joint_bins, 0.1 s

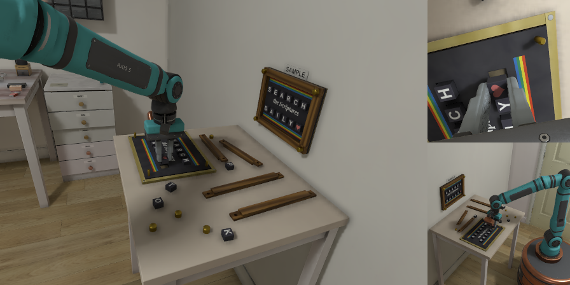R joints -50 -1 115 0 66 -51, 421 429 824, 0 -1 -100, -98 -20 0, 22. Camera 390 -291 1246, 22 87 -45, 97 -20 9

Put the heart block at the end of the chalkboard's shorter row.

128 128 129 128 127 128 1
